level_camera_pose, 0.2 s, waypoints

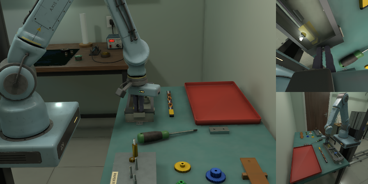R -21 444 961, -2 100 -1, 92 1 -38, 7. Base. Camera 498, -2 37 93, 100 5 0
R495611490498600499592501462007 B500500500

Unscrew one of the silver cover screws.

R496611490500600500599500514000
